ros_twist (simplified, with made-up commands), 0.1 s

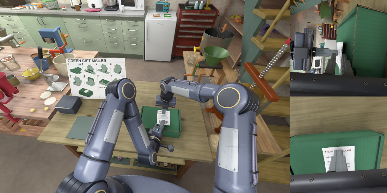R 549 -2 93, 0 1 -100, 7 -100 -1, 0. L 459 -6 98, 95 -23 -20, -21 -1 -98, 12. Base. Head 11 47. Camera 51 16 741, 67 14 -73, 20 -98 0

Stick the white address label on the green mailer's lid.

right_twist: {linear: {x: 0.000, y: 0.000, z: 0.000}, angular: {x: 0.00, y: 0.00, z: 0.00}}
right_gripper: {position: 0.000}
left_twist: {linear: {x: -0.063, y: 0.017, z: 0.002}, angular: {x: 0.00, y: 0.00, z: 0.00}}
left_gripper: {position: 0.012}
cmd_vel: {linear: {x: 0.000, y: 0.000}, angular: {z: 0.00}}
head: {pan: 0.00, tilt: 0.00}
